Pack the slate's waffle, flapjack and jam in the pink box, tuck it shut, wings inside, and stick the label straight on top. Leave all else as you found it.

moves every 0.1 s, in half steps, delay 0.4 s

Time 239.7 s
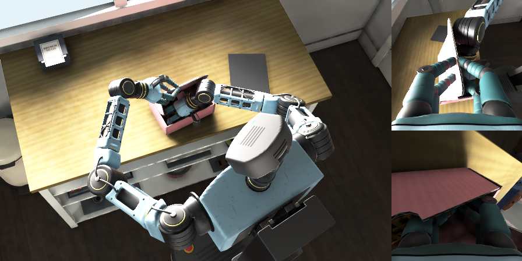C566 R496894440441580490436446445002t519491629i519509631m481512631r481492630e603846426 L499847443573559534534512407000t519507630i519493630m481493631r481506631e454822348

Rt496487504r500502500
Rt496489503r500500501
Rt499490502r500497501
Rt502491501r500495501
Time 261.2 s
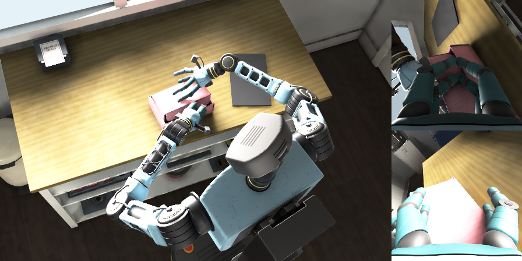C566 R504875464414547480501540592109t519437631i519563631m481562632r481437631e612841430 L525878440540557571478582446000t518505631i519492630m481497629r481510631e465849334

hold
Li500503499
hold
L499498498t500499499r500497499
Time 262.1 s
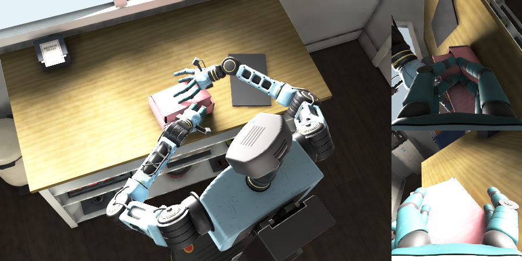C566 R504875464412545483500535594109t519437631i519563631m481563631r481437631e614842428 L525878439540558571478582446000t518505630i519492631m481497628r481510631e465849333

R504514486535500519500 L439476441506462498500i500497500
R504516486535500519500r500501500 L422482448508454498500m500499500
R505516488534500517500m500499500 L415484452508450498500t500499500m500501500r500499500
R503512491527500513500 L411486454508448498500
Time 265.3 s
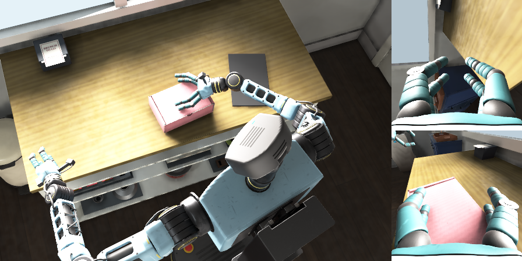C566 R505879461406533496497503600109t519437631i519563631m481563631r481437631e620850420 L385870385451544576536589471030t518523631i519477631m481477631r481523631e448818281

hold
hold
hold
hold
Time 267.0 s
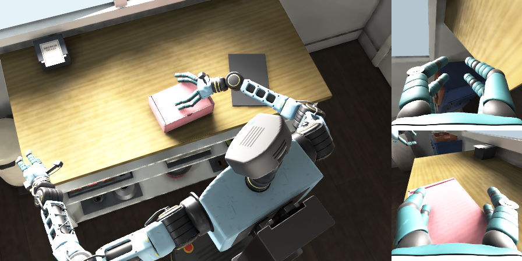C566 R505878461406533496497502600109t519437631i519563631m481562631r481438632e620850420 L377870383448543574537589473030t518523631i519477631m481477631r481523631e446817284

R545454518
R528472510
hold
hold
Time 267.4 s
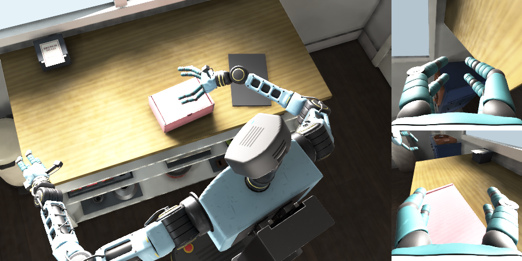C566 R509869463406533497497502600109t519437631i519563631m481563631r481438631e624846422 L377870383449543574537589473030t518523631i519477631m481477631r481523631e446817284

hold
L504498499
hold
hold
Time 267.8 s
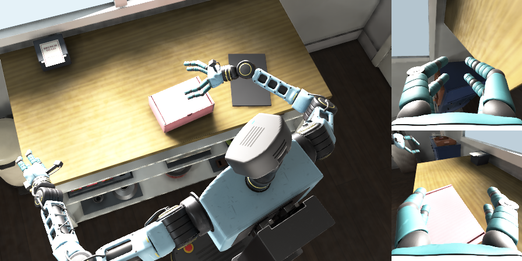C566 R514864465406533496497502600109t519437631i519563631m481563631r481437631e628843423 L377870383448543574537589473030t518523631i519477631m481477631r481523631e446817284

hold
R504500501
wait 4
B501502497
B503508487
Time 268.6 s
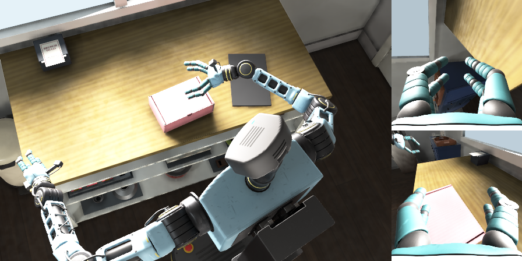C566 R514864465406533496497502600109t519437631i519563631m481563631r481437631e628843423 L377870383448543574537589473030t518523631i519477631m481477631r481523631e446817284

R502498499 B505516473
B508524459
B512532447
B515538436
B517542429
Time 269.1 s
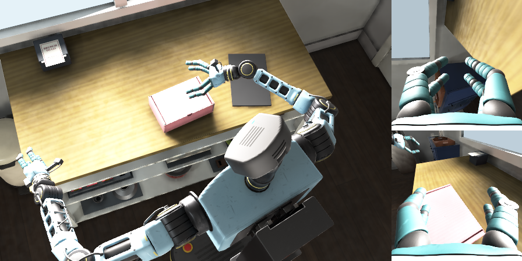C566 R516864466405532499499503600109t519437631i519563631m481563631r481437631e629843422 L377869387450543575536589472030t518523631i519477631m481477631r481523631e444817285

B517544424
B518545423
B518544424
B517541429
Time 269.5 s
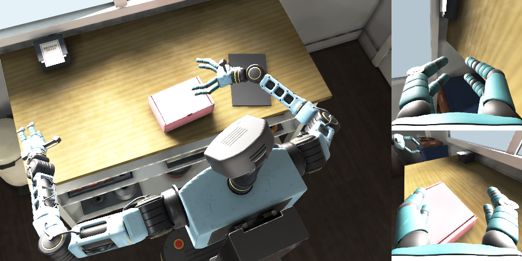C566 R524864470407533514516502599109t519437631i519563631m481563631r481437631e628843409 L374870414463543582531589467030t518523631i519477631m481477631r481523631e426817300

B515537436
B512532445
B509525457
B506517471
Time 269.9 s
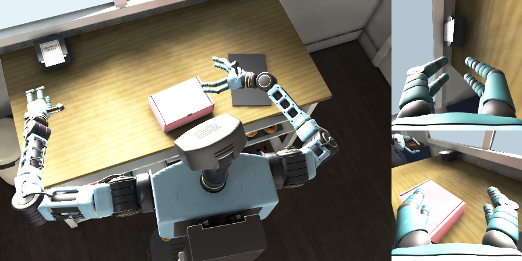C566 R536864472412533534537502593109t519437631i519563631m481563631r481437631e625843390 L378870451482543588523589461030t518523631i519477631m481477631r481523631e404817329

B503509486
hold
hold
hold
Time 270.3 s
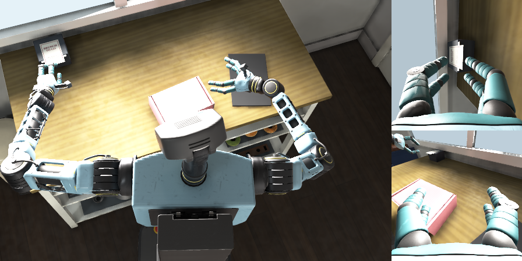C566 R545864473418533547550502586109t519437631i519563631m481563631r481437631e620843376 L384870475495544590517589458030t518523631i519477631m481477631r481523631e392817352

hold
hold
L499506502
L500512506
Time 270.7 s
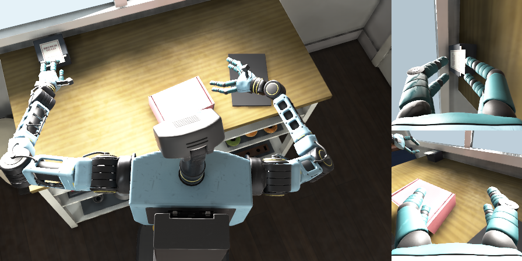C566 R546864472419533548551502586109t519437631i519563631m481563631r481437631e619843374 L386870477497543590517589458030t518523631i519477631m481477631r481523631e390817356

L496528516
L495544525500498500500
L491556534
L492558536
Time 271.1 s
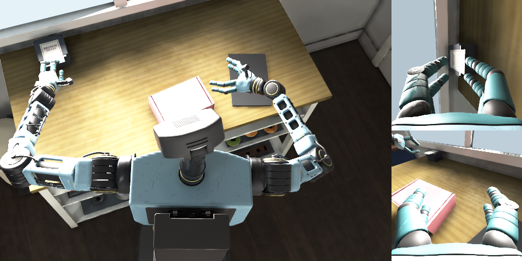C566 R545864472419533548551502586109t519437631i519563631m481563631r481437631e619843375 L385871477497544590517589458030t518523631i519477631m481477631r481523631e390817356

L493546531
L496532522
L499516511
hold
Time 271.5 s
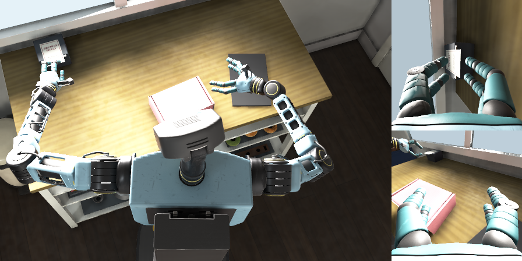C566 R545864472419533548552502586109t519437631i519563631m481563631r481437631e619843375 L384878481496543590517589458030t518523631i519477631m481477631r481523631e392822361

hold
hold
hold
hold
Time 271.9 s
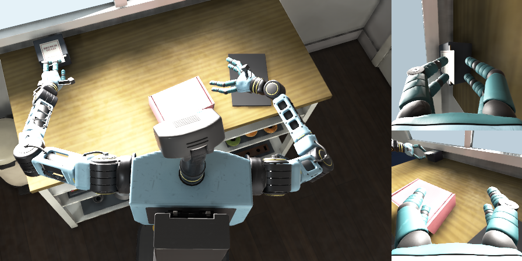C566 R545864472419533548551502586109t519437631i519563631m481563631r481437631e619843375 L383883485496543590517589458030t518523631i519477631m481477631r481523631e395825367

hold
L501496498
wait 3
R496498499499496498500t500505500i500494500m500495500r500506500 L497500509t500494500i500506500m500505500r500494500
R486498502498492494500t500511500i500488500m500489500r500512500 L493502519
R469498509498484488500t500511500i500488500m500489500r500512500 L490504528t500494500i500506500r500494500
R454500514497478482500t500510500i500489500m500490500r500512500 L488502531t500494500i500506500m500505500r500494500
R441500518496472478500t500510500i500489500m500490500r500512500 L490498524t500494500i500506500m500504500r500494500
